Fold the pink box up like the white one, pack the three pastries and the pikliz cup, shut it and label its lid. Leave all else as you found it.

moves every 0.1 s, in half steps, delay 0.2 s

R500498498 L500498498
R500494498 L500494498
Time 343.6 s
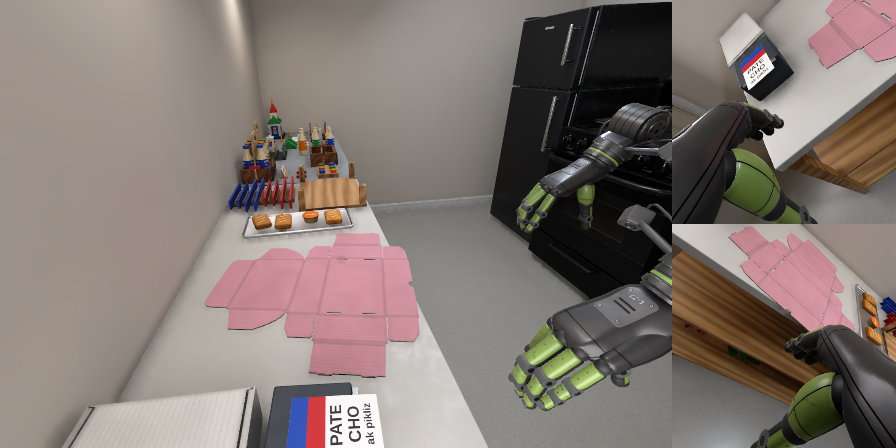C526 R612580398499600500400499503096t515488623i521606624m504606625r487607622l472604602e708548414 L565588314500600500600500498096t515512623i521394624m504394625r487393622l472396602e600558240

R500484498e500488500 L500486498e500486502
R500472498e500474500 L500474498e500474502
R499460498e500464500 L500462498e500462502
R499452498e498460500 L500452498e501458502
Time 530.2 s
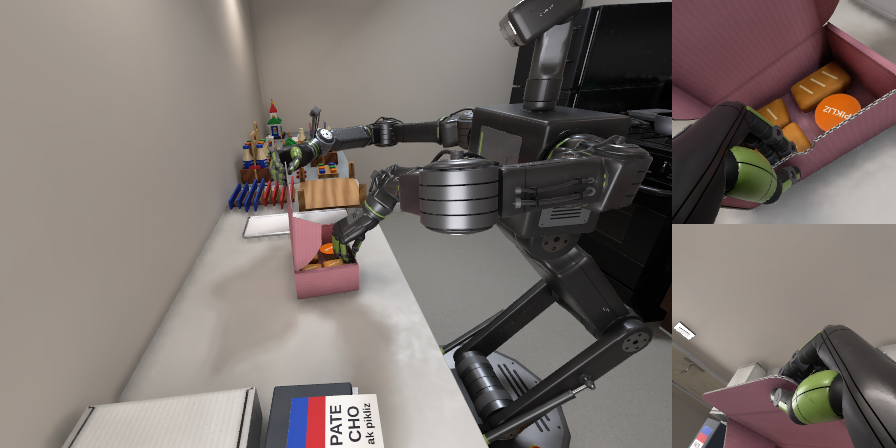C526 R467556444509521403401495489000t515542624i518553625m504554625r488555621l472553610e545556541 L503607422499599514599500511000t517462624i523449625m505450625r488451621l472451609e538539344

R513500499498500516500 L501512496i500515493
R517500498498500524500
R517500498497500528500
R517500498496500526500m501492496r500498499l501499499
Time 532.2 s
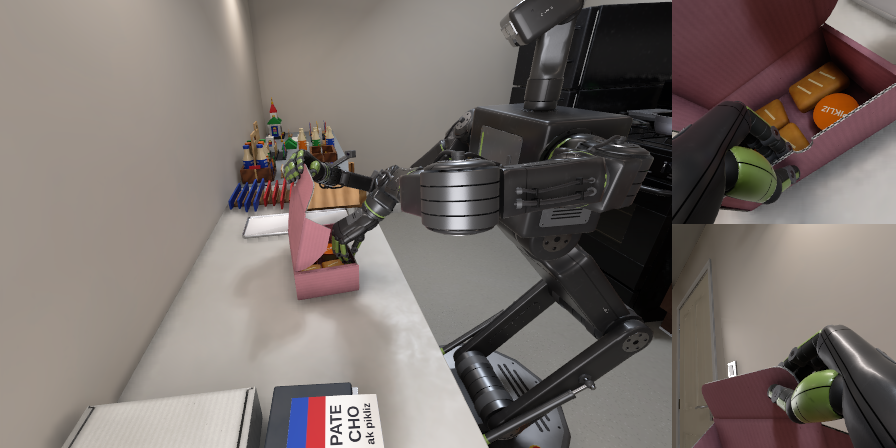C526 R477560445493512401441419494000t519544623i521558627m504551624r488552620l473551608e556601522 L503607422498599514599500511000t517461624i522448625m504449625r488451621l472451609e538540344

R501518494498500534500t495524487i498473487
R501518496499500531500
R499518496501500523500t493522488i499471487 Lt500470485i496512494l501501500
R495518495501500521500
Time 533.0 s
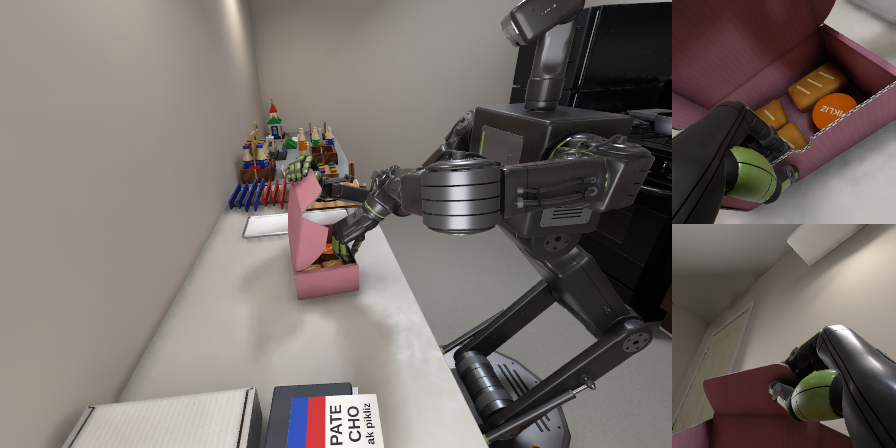C526 R478563445490503401481402499000t519547622i521559627m504553625r488552620l473551608e555607506 L503607422498599514599500511000t516460623i519448625m504449625r488450621l472451609e538540345

R495518495501500523500t492522488i497473487m501493497 Li503518491
R495516495501498521500 Li500516493
R491520494502498527500 Li498513494
R489522495501500529500
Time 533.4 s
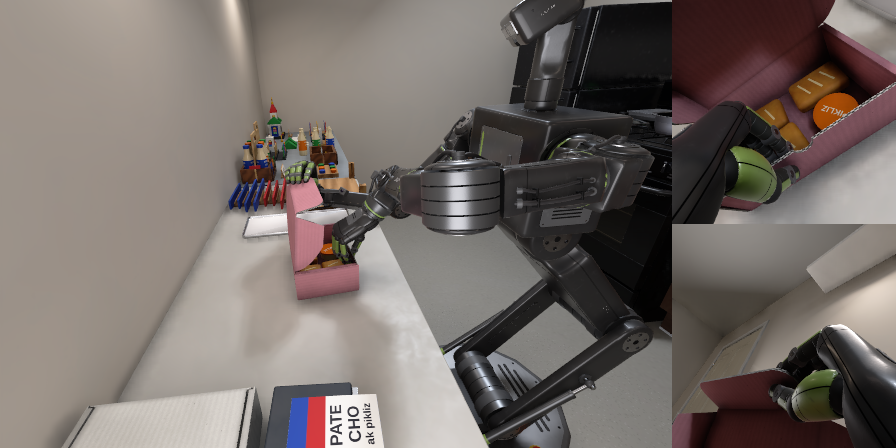C526 R477566445489499401501400501000t518545623i522557627m504555625r488553620l473551608e551606500 L503607422498599514599500511000t516461624i521448625m504449625r488451621l472452609e538540344

R491520496500500525500m501491496r500497499 Li496512495
R493516494502500515500 Li498513494
R497512495503498505500
Li499515493
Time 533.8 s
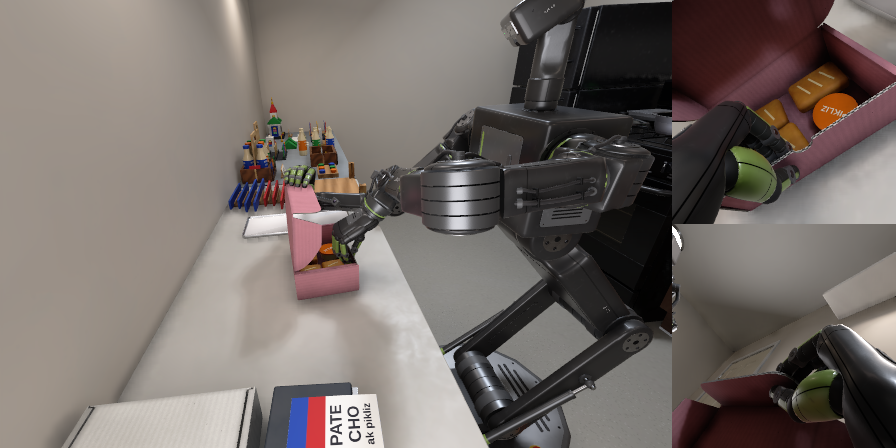C526 R476569445490494401522402503000t517544623i522556626m504555626r488554621l472553609e545602496 L503607422498599514599500511000t516460624i521448625m504449625r488450621l472452609e538540344

Rt494524488i498476489r501495498l502498499 Li498514494
hold
Rt496512495i499488495m500495498r500497499l501499500
R503508497503500495500t501500500i501500500m500499500r499500500l499500500
R509506498504500493500t501498500i501503500m500502500r500502500l500502500e515512516 Li500515493
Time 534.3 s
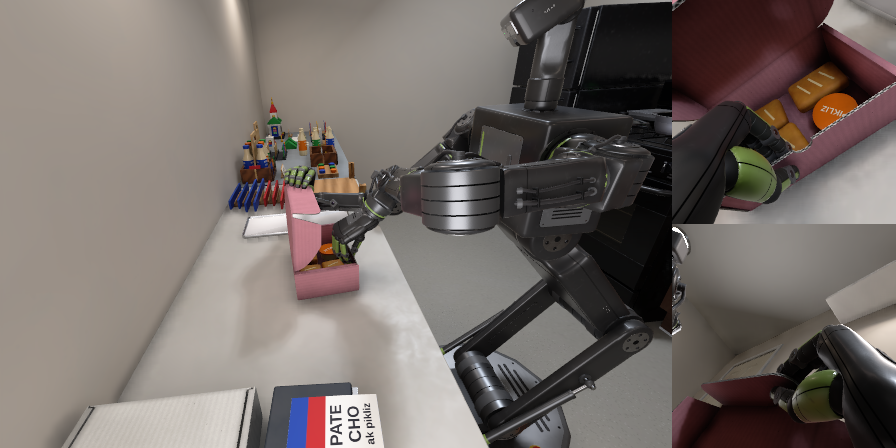C526 R476569445490494401523403503000t516543623i520555626m504555626r488554621l472553609e544600495 L503607422498599514599500511000t516460624i520448625m504449625r488450621l472452609e538540344

R511506497504500491500t500496500i501504500m500504500r500504500l500503500
R509502498503500486500t499489500i500509499m500508499r500508500l500511500 Li498513494
R504494499503498478500t499477501i500520498m501518498r500521500l501524499 Li495510495
R504486501503498470500t499479501i499519497m501518498r501519499
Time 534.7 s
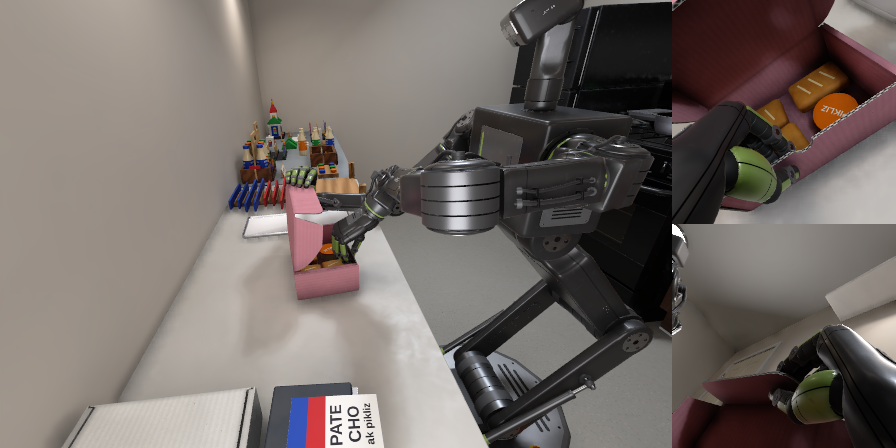C526 R477570445490495401521402502004t516541624i521560627m504559627r487558622l472556609e546603497 L503607422498599514599500511000t517461624i525448625m504449625r488451621l473452609e538540344

R504480501505500464500i499515497m500515498r501512500l501513499 Li498513494
R503480503504500466500m500504500r501503500l500503500
R503482503503500470500m500499501
R501486502504500476500t500499500i501496501m500497501r500499500
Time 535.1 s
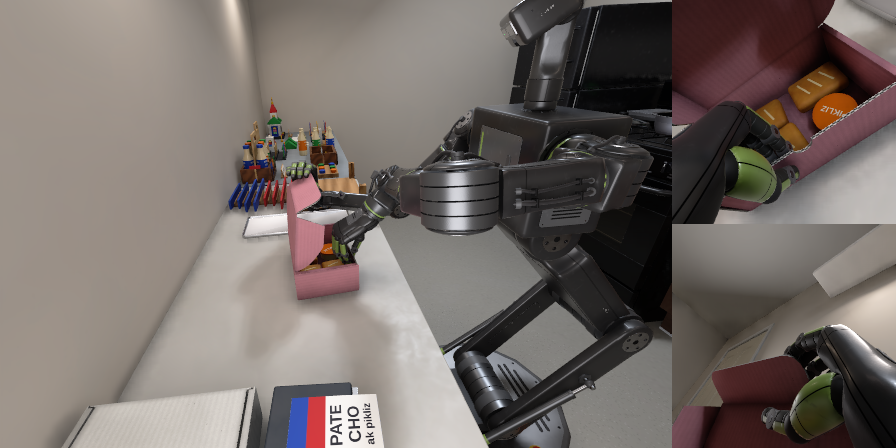C526 R478568445490500401500400500047t515519625i520582624m505579624r488578621l473580609e551606501 L503607422498599514599500511000t516460624i522448625m504449625r488450621l472452609e538540344

R501490502502500482500i501493502
R499490504500500484500i500493502
R498490508501500478500i500495501e509496529
R495490511503500470500
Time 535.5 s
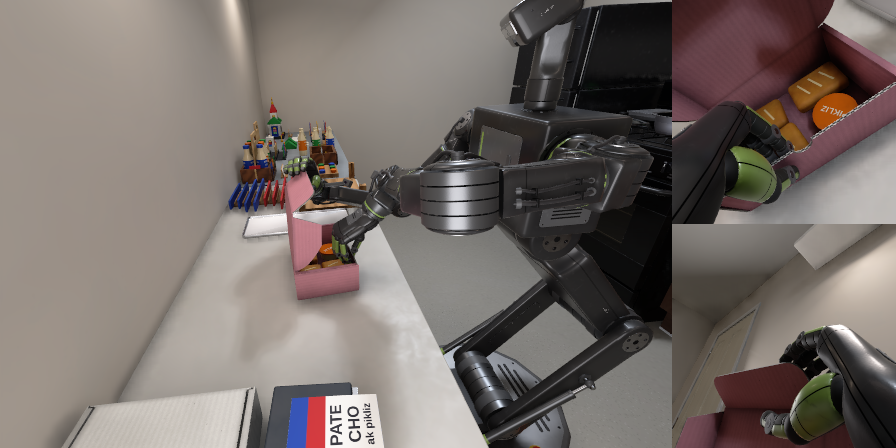C526 R478565446490504401482402497048t515517625i521582624m504578625r488578621l472580609e554607506 L503607422498599514599500511000t516460624i522448625m504449625r488451621l472452609e538540344

R494488515504502466500
R494488515504502466500
R496486516504500466500 Ll501502499
R497486514504500466500
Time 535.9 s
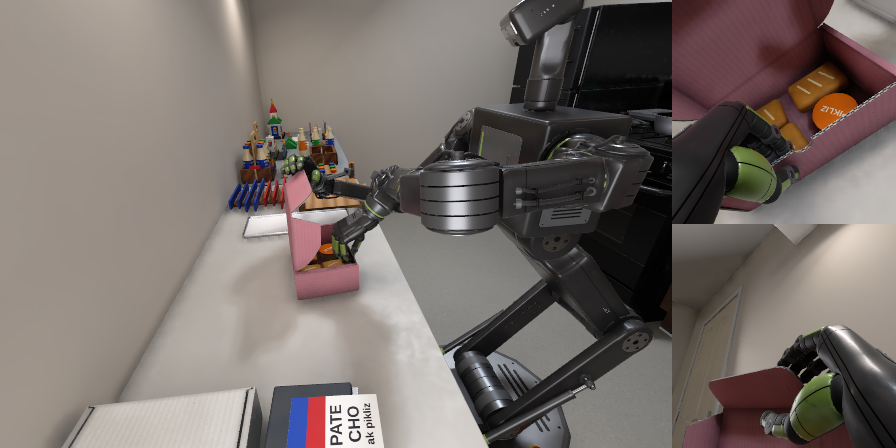C526 R477563448491508401461408496046t515517625i521577625m504578625r488578622l472580609e556606513 L503607422498599514599500511000t516460624i522448625m504449625r488451621l472452609e538540344

R495488511503500470500
R495490511502500474500
R497492514501500478500e503472540
R497492522503500478500
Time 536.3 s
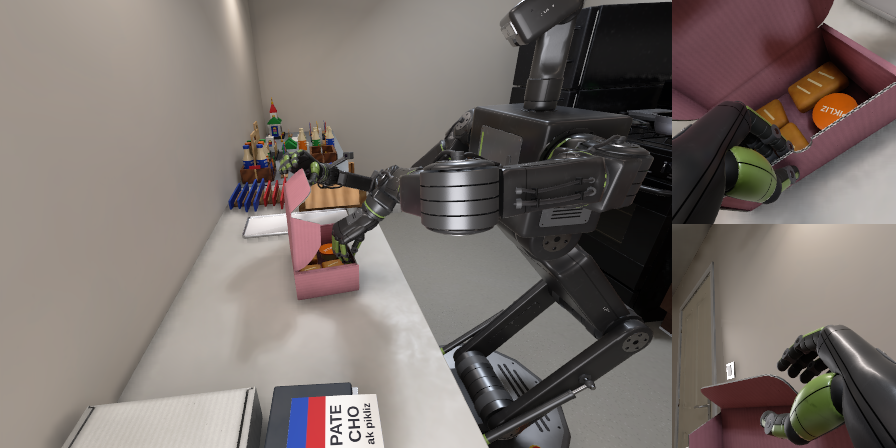C526 R476561452494513401440420493046t515517625i521577625m504578625r488578622l472580609e557601523 L503607422498599514599500511000t516460624i522448625m504449625r488451621l472452609e538540344

R492492533505500472500
R491492537503500470500
R491492535503502472500
R492494525504500474500
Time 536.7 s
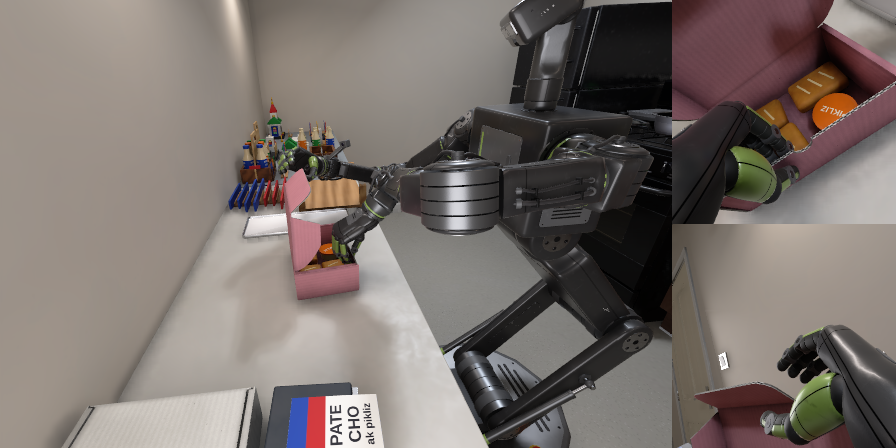C526 R474560457497516401426434491046t515517625i521577625m504578625r488578622l472580609e558594533 L503607422498599514599500511000t516460624i522448625m504449625r488451621l472452609e538540344

R492494515504500476500 Lt501471486m501508496l503502499
R491492510504500476500
R489490512503500470500
R488492514504500468500
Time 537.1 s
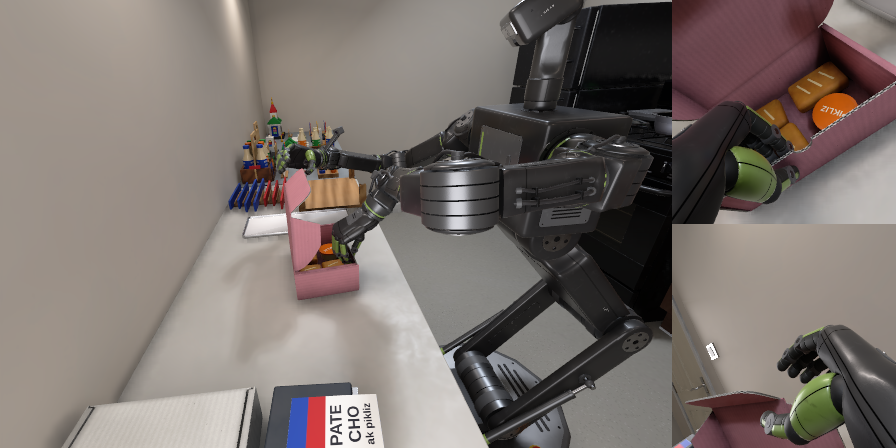C526 R472559463500518402414450490046t515517625i521577625m504578625r488578622l472580609e558585540 L503607422498599514599500511000t516460624i522448625m504449625r488451621l472452609e538540344

R490494514505500472500
R491496510503502478500
R492496506503502486500e496472509
R487508511507500487500
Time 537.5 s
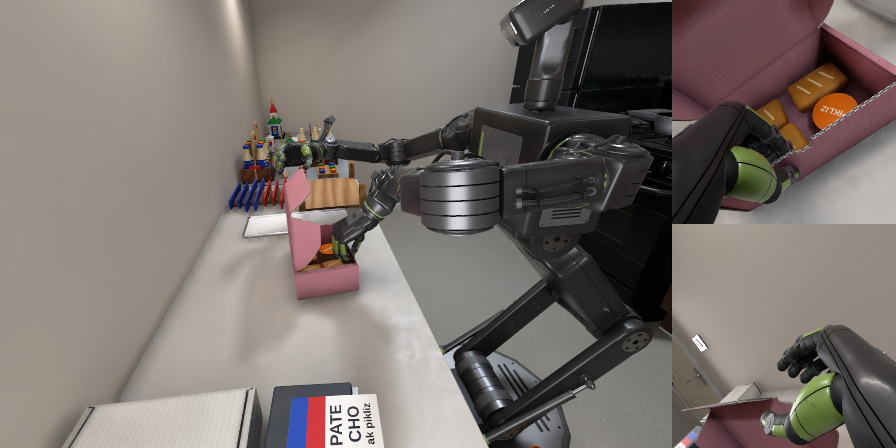C526 R470557466505520402405470489046t515517625i521577625m504578625r488578622l472580609e557575545 L503607422498599514599500511000t516460624i522448625m504449625r488451621l473452609e538540344

R471526526515502483500
R458544537521502481500
R449554541527502482500
R452564536524502485500
